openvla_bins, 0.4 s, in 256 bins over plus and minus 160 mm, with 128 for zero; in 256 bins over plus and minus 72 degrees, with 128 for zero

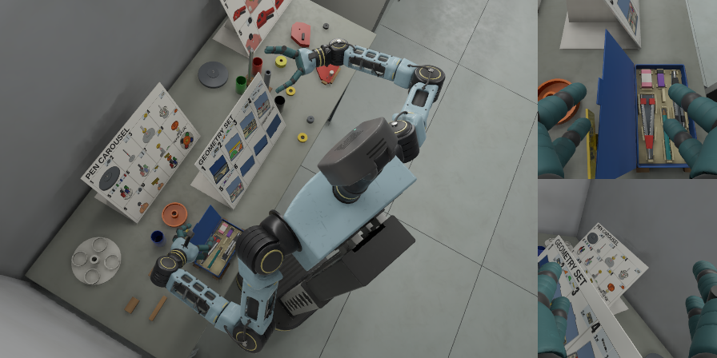R 20 -355 1380, -95 29 -12, -28 -95 -12, 112, tips 19 -66 131, 19 66 131, -19 66 131, -19 -66 131. L -236 194 1416, 28 -32 90, 86 50 -9, 70, tips 19 43 129, 19 -43 130, -19 -43 130, -19 43 129. Base. Camera 1560, 9 -34 -93

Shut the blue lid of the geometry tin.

128 128 128 128 128 128 255 128 128 128 128 128 128 128 128 128 128 128 128 144 141 133 128 128 127 160 128 128 128 128 128 128 128 128 128 128 128 128 128 128 128
